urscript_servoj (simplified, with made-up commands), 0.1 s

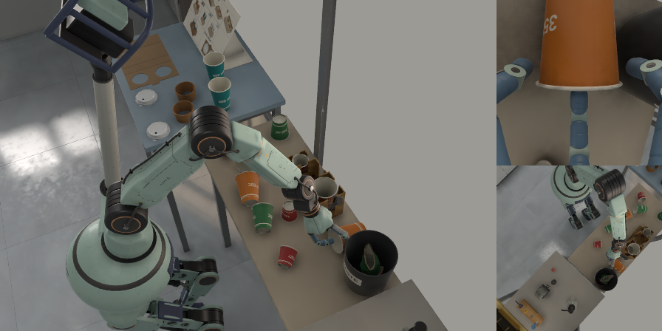R joints 2 29 107 -57 18 146, 546 -91 43, 37 -28 -89, -16 -96 24, 70, tips 0 -62 147, 54 31 147, 5 -3 135. Torso joints 148. Base. Camera 249 -868 1437, 5 63 -77, 99 -15 -6
servoj([0.0420, 0.4984, 1.8630, -0.9880, 0.3140, 2.5565])
rq_move(129)
set_thumb([0.000, -0.062, 0.147])
set_index([0.054, 0.031, 0.147])
set_middle([0.005, -0.003, 0.135])
set_torso([0.148])
set_base([0.000, 0.000, 0.0000])

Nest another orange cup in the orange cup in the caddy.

servoj([0.0423, 0.4983, 1.8644, -0.9935, 0.3128, 2.5611])
rq_move(134)
set_thumb([0.000, -0.056, 0.147])
set_index([0.049, 0.028, 0.147])
set_middle([0.005, -0.002, 0.135])
set_base([0.000, 0.000, -0.0001])
